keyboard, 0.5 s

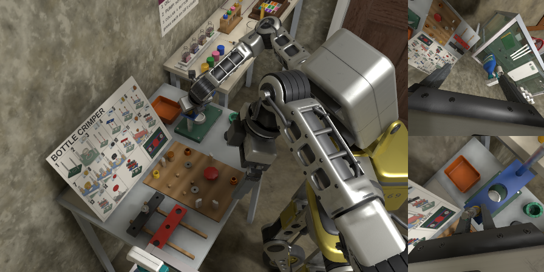R -56 1029 965, -24 88 41, 86 0 50, 23. L 59 603 415, -29 96 0, 3 1 -100, 110. Base. Camera 1953, 0 78 63, 100 0 0

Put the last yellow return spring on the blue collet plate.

R> d3 r12 s7 z14
